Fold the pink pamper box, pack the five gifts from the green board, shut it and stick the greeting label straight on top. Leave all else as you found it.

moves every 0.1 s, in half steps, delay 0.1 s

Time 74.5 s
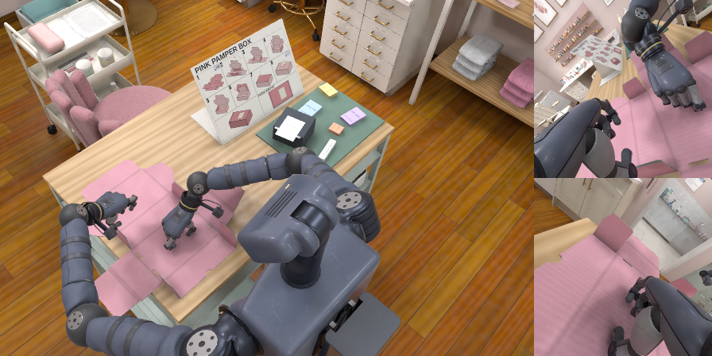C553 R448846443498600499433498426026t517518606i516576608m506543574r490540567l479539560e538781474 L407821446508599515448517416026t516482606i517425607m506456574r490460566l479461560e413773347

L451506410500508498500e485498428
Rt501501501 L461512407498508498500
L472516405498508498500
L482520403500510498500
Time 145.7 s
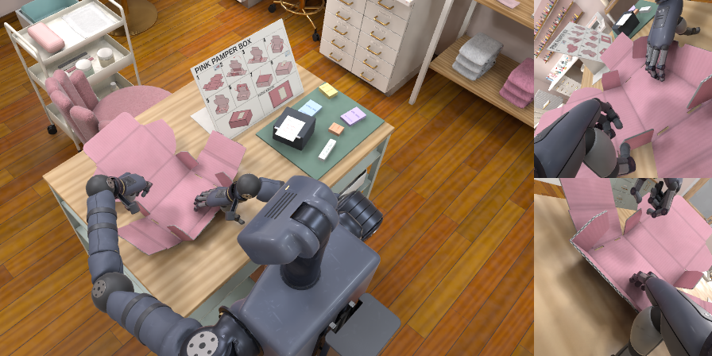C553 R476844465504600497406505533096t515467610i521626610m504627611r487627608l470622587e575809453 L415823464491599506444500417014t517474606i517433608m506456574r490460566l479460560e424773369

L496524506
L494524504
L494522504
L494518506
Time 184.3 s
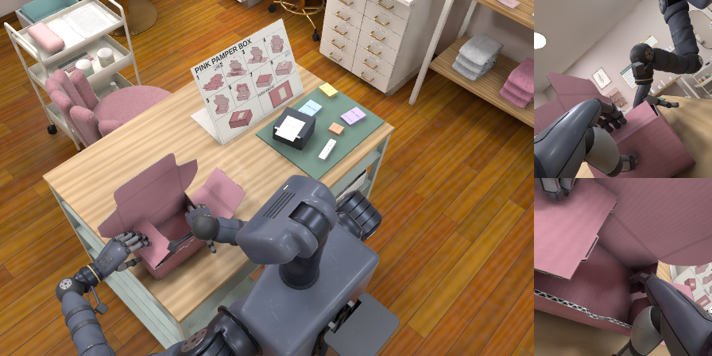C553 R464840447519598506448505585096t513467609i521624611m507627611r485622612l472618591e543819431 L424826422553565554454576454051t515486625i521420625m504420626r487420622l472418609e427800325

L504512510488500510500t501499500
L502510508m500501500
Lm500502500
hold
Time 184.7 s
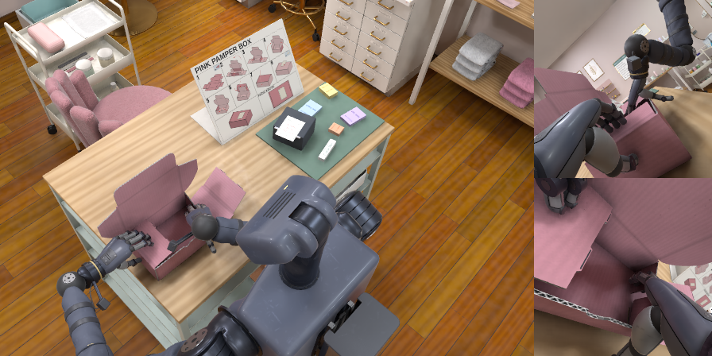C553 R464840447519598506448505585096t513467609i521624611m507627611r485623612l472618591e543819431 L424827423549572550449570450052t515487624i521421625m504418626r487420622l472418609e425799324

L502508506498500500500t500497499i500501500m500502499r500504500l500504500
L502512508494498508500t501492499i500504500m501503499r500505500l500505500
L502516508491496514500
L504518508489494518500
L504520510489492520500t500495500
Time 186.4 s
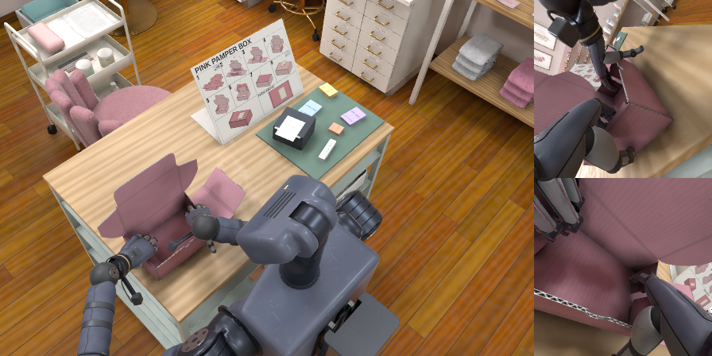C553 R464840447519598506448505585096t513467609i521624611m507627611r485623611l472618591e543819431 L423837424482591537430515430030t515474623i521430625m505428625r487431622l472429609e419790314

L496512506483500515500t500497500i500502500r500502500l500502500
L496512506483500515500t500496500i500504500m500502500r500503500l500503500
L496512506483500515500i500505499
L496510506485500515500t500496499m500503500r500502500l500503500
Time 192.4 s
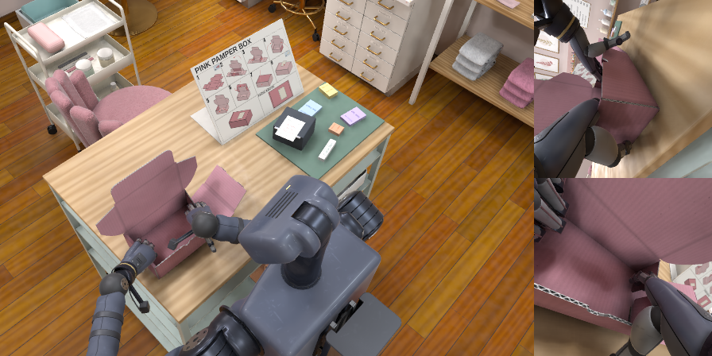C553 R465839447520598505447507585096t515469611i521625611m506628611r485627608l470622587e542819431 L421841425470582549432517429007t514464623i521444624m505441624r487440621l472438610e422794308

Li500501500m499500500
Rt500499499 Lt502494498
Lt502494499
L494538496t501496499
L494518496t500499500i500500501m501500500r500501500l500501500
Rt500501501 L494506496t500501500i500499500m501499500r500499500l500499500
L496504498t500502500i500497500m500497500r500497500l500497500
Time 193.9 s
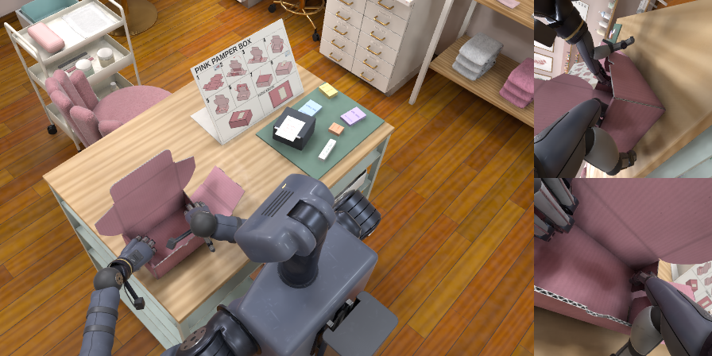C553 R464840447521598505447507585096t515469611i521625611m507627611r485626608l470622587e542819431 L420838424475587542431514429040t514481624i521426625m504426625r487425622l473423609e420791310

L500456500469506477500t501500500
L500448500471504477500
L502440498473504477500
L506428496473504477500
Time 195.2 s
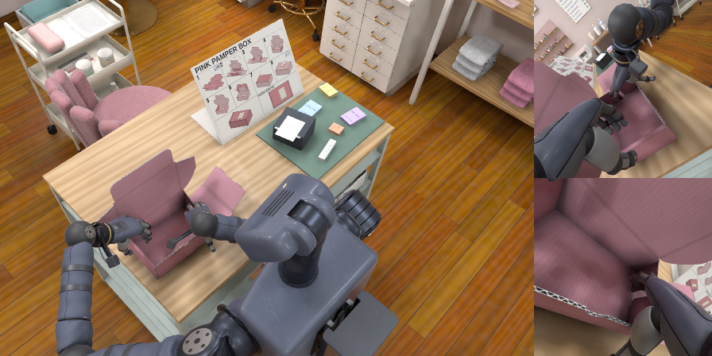C553 R464840447521598504447507585096t515468610i521626611m507627611r485626608l470622587e542819431 L423815422506600506430509430041t515481625i521425625m504425625r487425622l473422609e412779327

hold
hold
L502500504t500499500i500501500r500501500l500501500
L515502527502498498500t500490500i500509500m500509500r500510500l500510500
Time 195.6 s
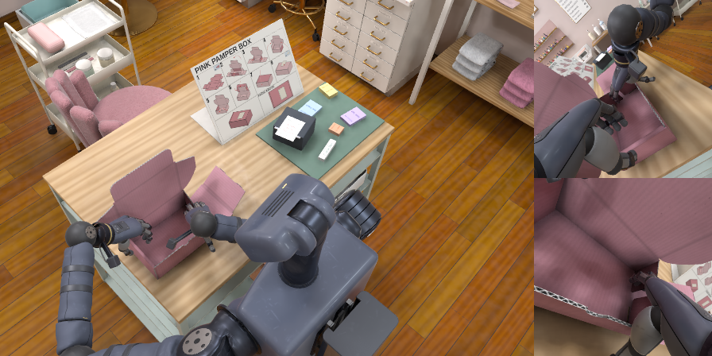C553 R464840447521598504447507585096t515468610i521626611m507627611r485626608l470622587e542819431 L423815422506600506430509430041t515481625i521425625m504425625r487425622l473423609e412779327

L530506553t500488500i500512500m500511500r500513500l500513500
L538508565502500498500t500488500i500512500m500512500r500512500l500512500
L538512565502500498500t500495499i500503499m500501500r500505500l500505500e512504556
L536526559502500498500t501482494i499509497m500504498r500502500l500502500
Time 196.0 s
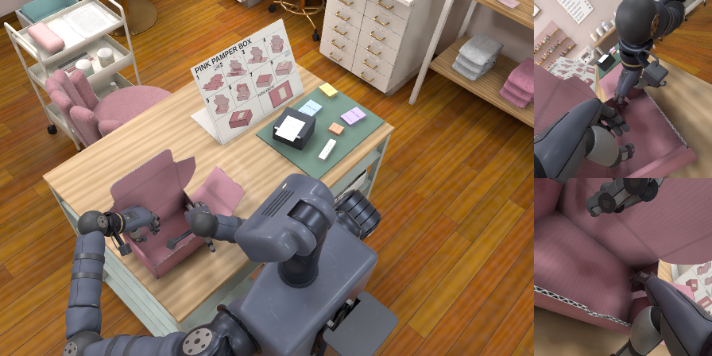C553 R464840448521598505447507585096t515468610i521626611m507627611r485626608l470622587e542819431 L431817435508599507430511429016t515468624i521438625m504437625r487438622l473436609e414781338

L534538551t500497499i500503500m500501500
L529552539502500500500t501487496i500509498m500505499
L525562531t502481492i500512496m500507498
L517570521t500505502i500499501m500499501
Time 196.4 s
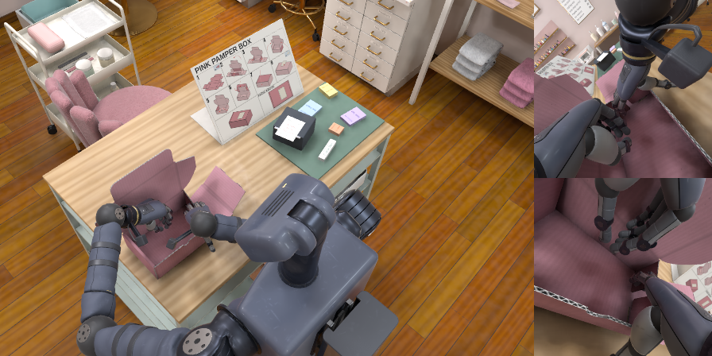C553 R464840447521598505447507585096t515468610i521626611m507627611r485626608l470622587e543819431 L437828444509599508430512429000t516455620i521445623m504441624r487439622l473437609e420786347

L511568514t499512504i500494502m500499502
L506556508
L502538504
L502520502
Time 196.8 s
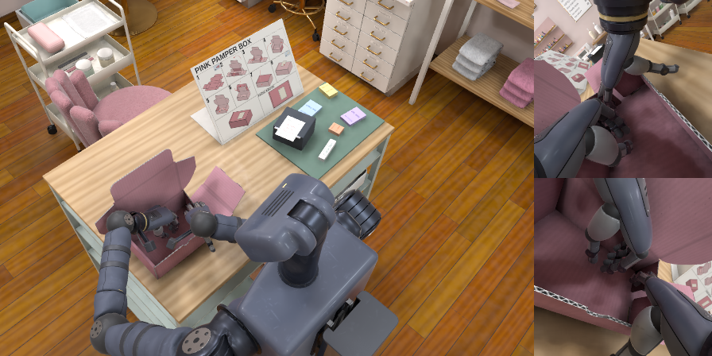C553 R464840447521598505447507585096t515468610i521626611m507627611r485626608l470622587e543819431 L439840446509599508430512429011t515466624i521440625m504440626r487439622l473437609e423790349

hold
L500502500
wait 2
L500508500t500501501
L500514500
L500518498
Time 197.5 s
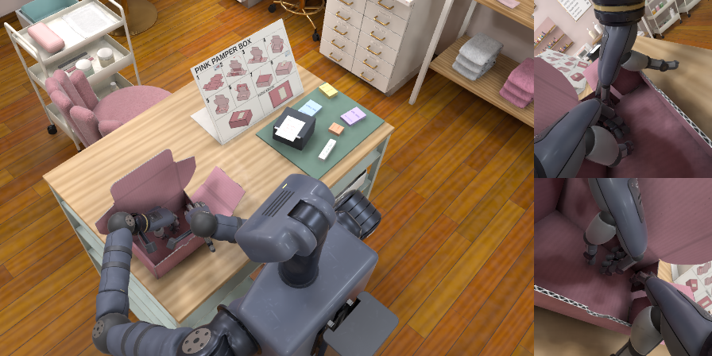C553 R464840447521598505447507585096t515468610i521626611m507628611r485626608l470622587e543819431 L439841447508599509430512429012t516466624i521439625m504440626r487439622l473437609e424791350

L502522498
Lt499502500
Rt500499500r503500500 L502522500
R498502502500500500500m496498501 L498502502500500500500t498503501
hold
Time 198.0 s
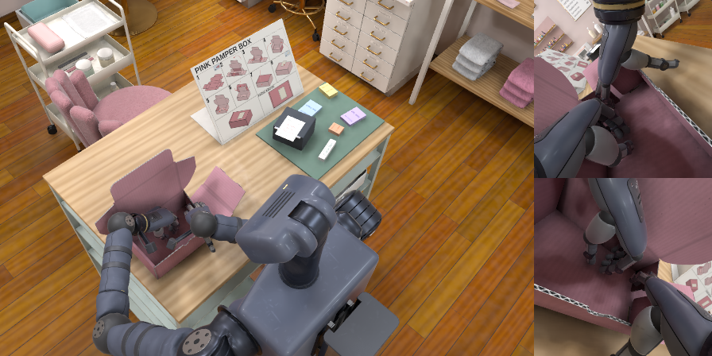C553 R464840447521598504447507585096t515468610i521626611m507628611r486627608l470622587e542819431 L438841447508599509430512429011t516465624i521439625m504440626r487439622l473437609e424791350

Rm495498501r503501500 Lt498503501
Rr504501499
Rm494498501 Lt498502500
Rm493498501
R502496506500502506500r504501500
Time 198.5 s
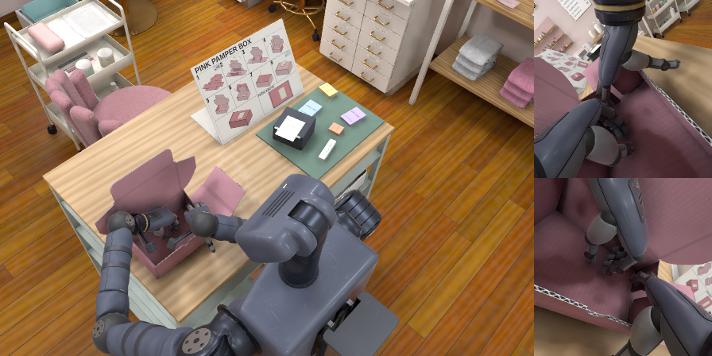C553 R464840447520598504447507584096t515467610i521626611m507627611r486627608l470622587e543819431 L439841447508599509430512429013t515467625i521439625m504440626r487439622l473437609e424791350

R503488514499504516500m492498501
R499484514497504522500m492498500r505501500
R494484510497502526500r505500499 L500504500
R490482508503500524500m494501499
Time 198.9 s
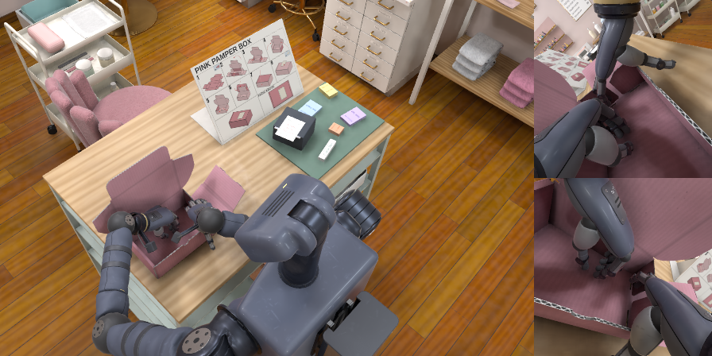C553 R463838449508600502448503585096t515467610i521626611m504623613r487628608l470622587e547820431 L438840447508599509430512429012t515466624i521439625m504440626r487439622l473437609e424791350

R486478509513500520500t500500499m494503498
R486474509519502517500m494505498 Lt499504501
R488472508520502513500m495506497 Lt500504501
R486464511518500509500 Lt501505501
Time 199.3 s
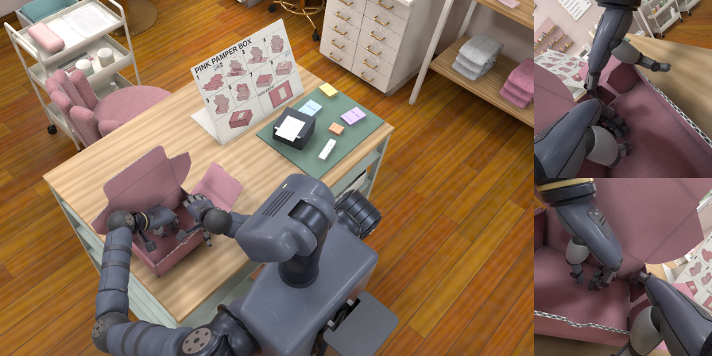C553 R461834451494599509448489585096t515467610i521626611m503623614r487627608l470622587e551820431 L438840447508599509430512429011t513466624i521439625m504440626r487439622l473437609e424790350

R483452515514500507500m496506496
R490438512508496506500m497505497 Lt502504501
R502426510504492502500m502500500r500499500e479484529 Lt501502501
R514434511502484500500m503498501r499499501 Lt501502501
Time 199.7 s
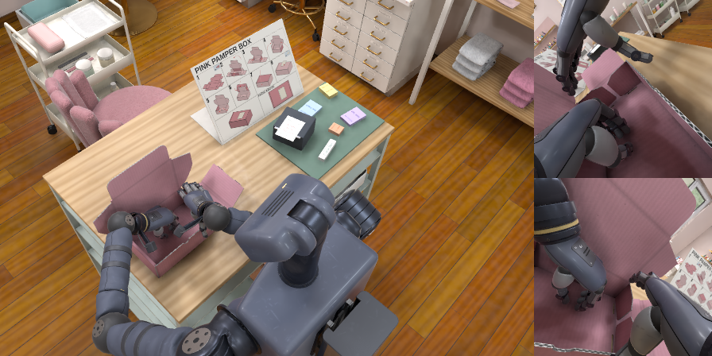C553 R458821454488598518448479582096t515467610i521626611m501629610r489628607l470622587e548819433 L438841447508599509430512429013t514468624i521439625m504440626r487439622l473437609e424791350

R521454517500474500500 Lt502502501
R525472521500468500500r499500500
R525480523500468502500r499500500
R525484523500468502500
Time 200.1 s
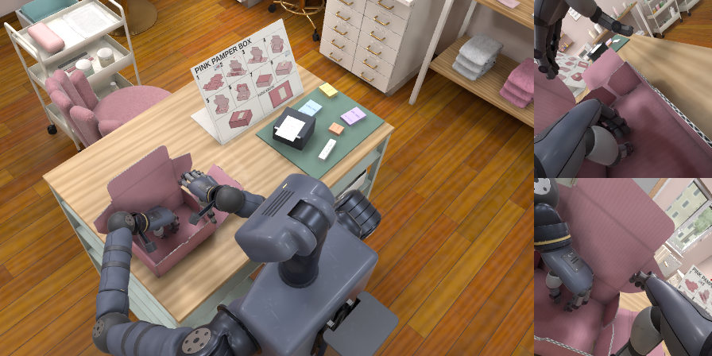C553 R463811459484597515430478568096t515467610i521626611m504627611r488627608l470622587e554816444 L438841447508599509430512429013t514468625i521439625m504440626r487439622l473437609e424791350

R525486523502466502500 Lt502501500
R525486523502466502500
R527484523500468502500 Lt503501500
R527484521500468502500
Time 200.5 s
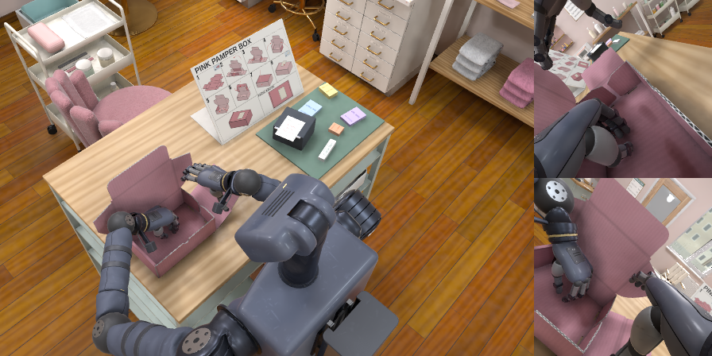C553 R468808463480597512417476550096t515467610i521626611m504627611r487627608l470622587e563812450 L438841447508599509430512429013t514467624i521439625m504440626r487439622l473437609e424791350

R525486521500468502500
R525484523500468502500
R525484523500468502500
R521488519500474502500
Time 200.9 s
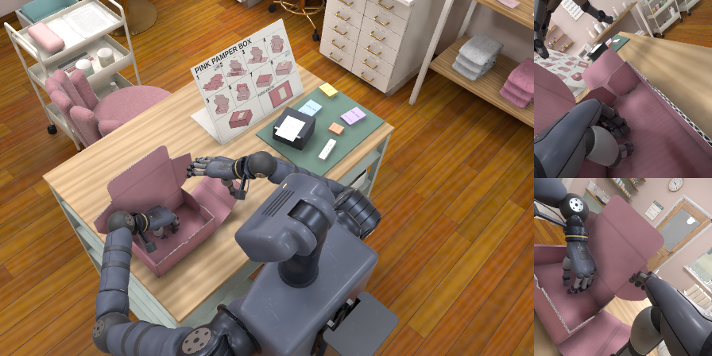C553 R473805468476597508407475528096t515467610i521626611m504627611r487627608l470622587e575806458 L438841447508599509430512429013t515467624i521439625m504440626r487439622l473437609e424791350

R515490513500482502500 Lt503501501
R506494508500490500500
R502498502500496500500
hold
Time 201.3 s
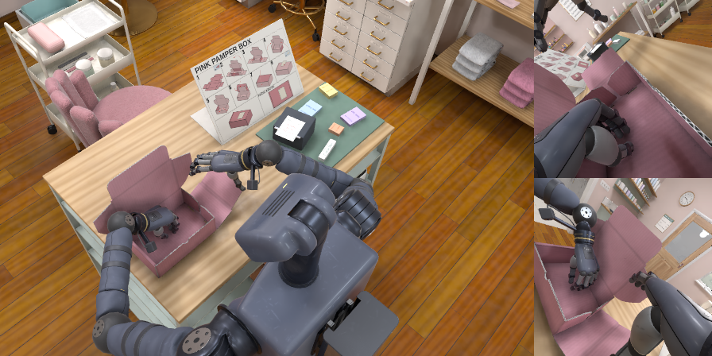C553 R476803470474597505405474516096t515467610i521626611m504627611r487627608l470622587e581801462 L438841447508599509430512429013t515467625i521439625m504440626r487439622l473437609e424791350

R500502500
hold
Rt500501501i500499501m500499501
Rt500506505i500494506m500496504r500498502
Rt500512509i500487510m500490508r500493506l500496504
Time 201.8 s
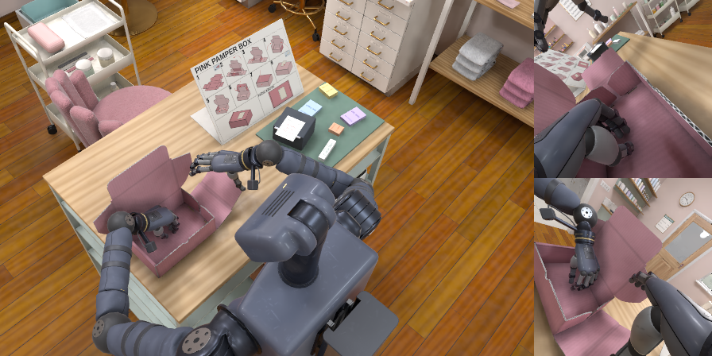C553 R476803470474597505405474516096t515469611i521624612m504626612r487627608l470622587e582801461 L438841447508599509430512429013t515467625i521439625m504440626r487439622l473437609e424791350

Rt498517511i500486510m500485511r500488509l501491509
Rt500515509i500485508m500489508r500485510l501488511
Rt503509505i500491504m500489506r500490507l500491508
Rt501504502i500495502r500491505l500494505
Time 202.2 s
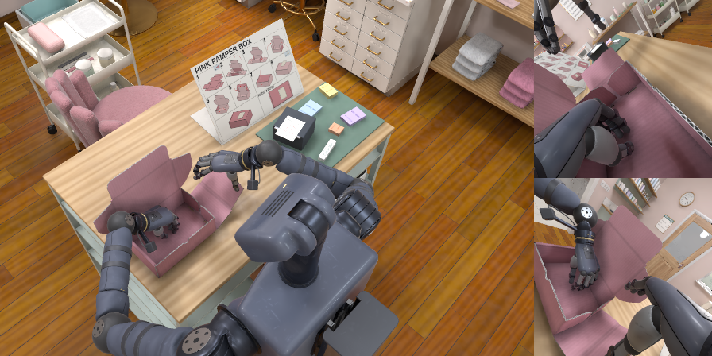C553 R476803470474597505405474516096t515486622i521609623m504612623r487613618l471612597e582801461 L438841447508599509430512429013t515467625i521439625m504440626r487439622l473437609e424791350

Rl501494504
Rr500497501
L502508498
L502514498t502501500
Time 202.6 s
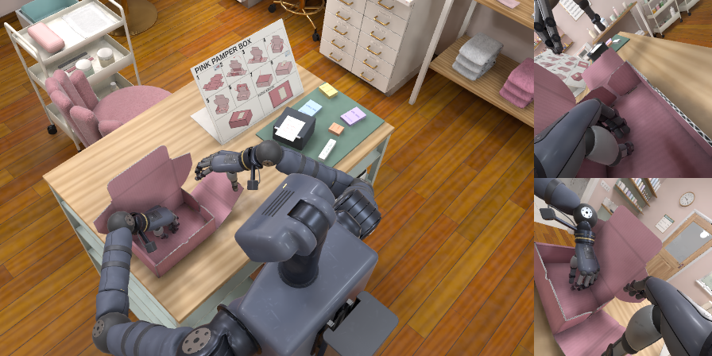C553 R476803470474597505405474516096t515488623i521606624m504606625r488607621l472605602e582801461 L438841447508599509430512429013t515467625i521439625m504440626r487439622l473437609e424791350

L502518498
L502522498t502501500
hold
hold
hold
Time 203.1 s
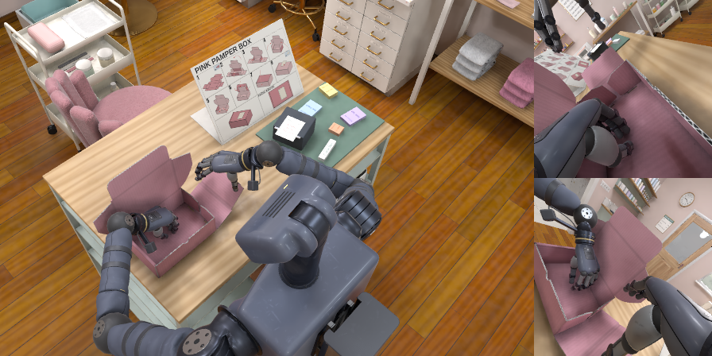C553 R476803470474597505405474516096t515488623i521606624m504606625r488607621l472605602e581801461 L438841447507599509430512429012t516466624i521439625m504440626r487439622l473437609e424791350

L504524498
R500502506500498500500t500509501i500491501m500494500r500495500l500496502 L504526498t501502501
R509502520498492502500
R517504533498486506500t500508501i500493501m500494500r500495500 Lt501503502
R519506537498484506500t500506500i500494500m500494500r500495500 Lt501504502
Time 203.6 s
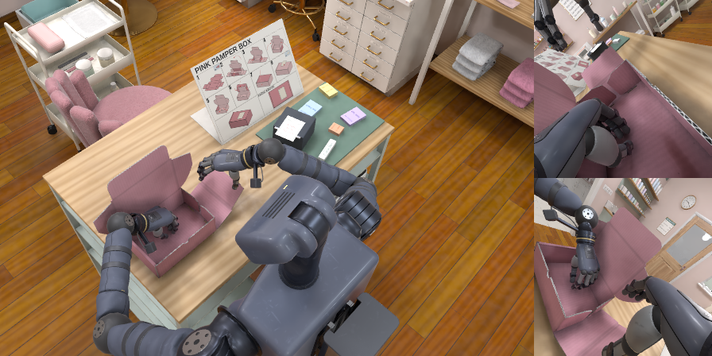C553 R478803472473596503405473512088t516496624i521597625m504601625r488602621l472601604e583800462 L438841447507599509430512429011t516465623i521439625m504440626r487439622l473437609e425791350

R519506537498484506500t499506500i500494500m500494500r500495500
R517506537500484506500t500505500m500494500r500495500 L504528498
R517504537500484506500t500506500i500495500m500495500r500495500l500504498 Lt501504502
R517506535498484506500t500506500i500494500m500495500r500495500
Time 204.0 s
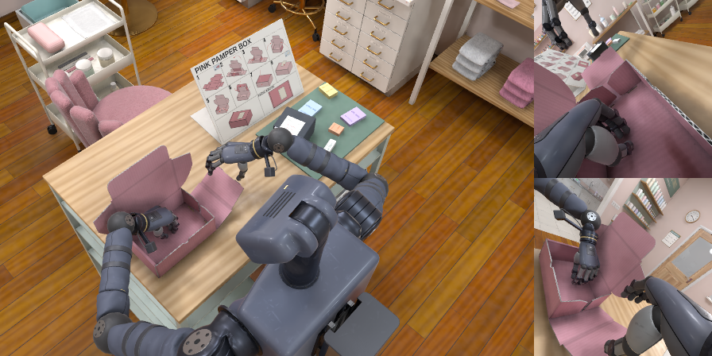C553 R482804479468595500405468500075t515502624i521591625m504594625r488596621l472601604e591795463 L438841447507599509430512429011t516466624i521439625m504440626r487439622l473437609e424791351

R519506535498484506500t500505500m500495500r500495500
R519506537498484506500t500505500i500495500m500495500r500495500 Lt500505501
R517506537498484506500t500504500i500495500m500495500r500495500
R517508537500486506500t500504500i500495500m500495500r500495500
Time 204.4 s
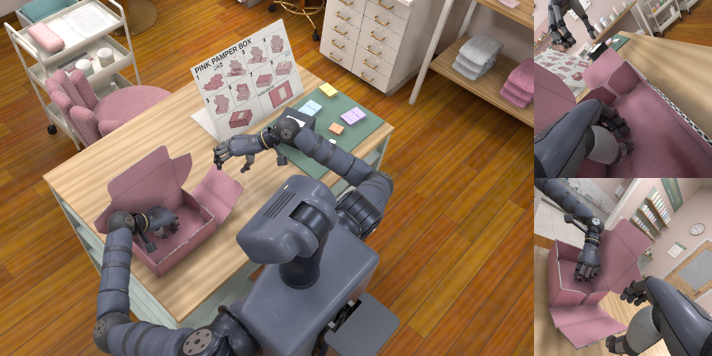C553 R487804486463593495408463489062t515509624i521584625m504588625r488590621l472605602e594793463 L438841447507599509430512429012t515466625i521439625m504440626r487439622l473437609e424791351

R517510535500486508500t500504500i500495500m500495500r500495500 Lt500505501
R517516531498488510500t500504500i500495500m500495500r500495500
R515522529496490512500i500495500m500495500r500495500
R511526526497494514500t500503500i500495500m500495500r500495500
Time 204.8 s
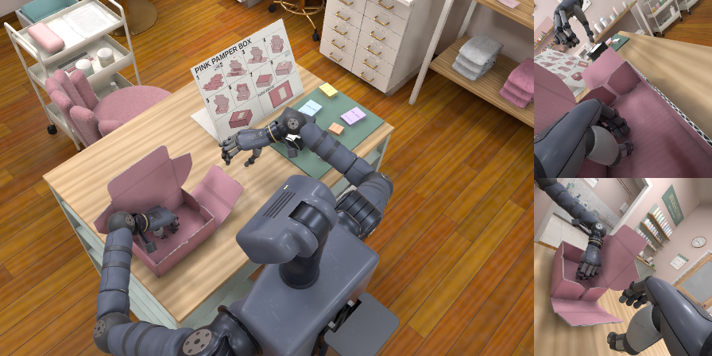C553 R491806493457590490412456480051t515514624i521578625m504582625r488583621l472605602e594794463 L438841447507599509430512429012t515466624i521439625m504440626r487439622l473437609e424791351

R509528520497498516500t500503500i500495500m500495500r500495500 Lt500505501
R506530512497500516500t500503500i500495500m500495500r500495500
R504530510497502514500t500503500i500495500m500495500r500495500
R502532508497504514500t500503500i500495500m500495500r500495500
